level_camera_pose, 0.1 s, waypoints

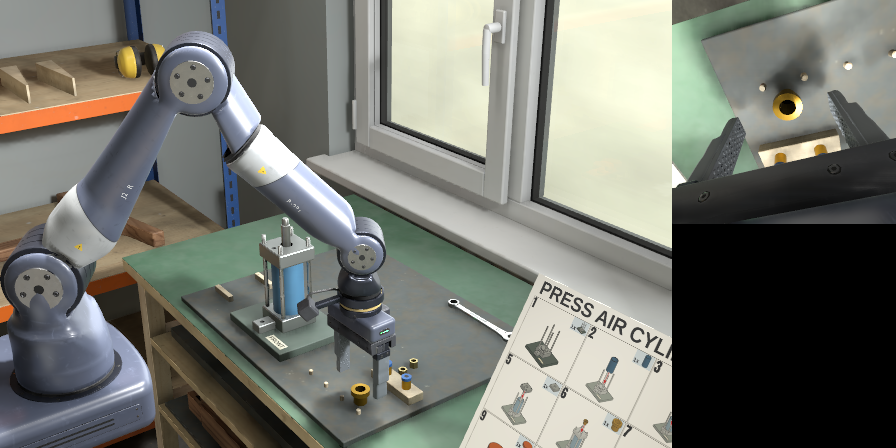R 24 762 1145, 0 100 1, -59 -1 81, 81. Base. Camera 826, -1 40 92, 100 2 0
R506690536500600501441499581081 B500500500

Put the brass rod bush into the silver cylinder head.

R506692536500600501441499581052 B501500501
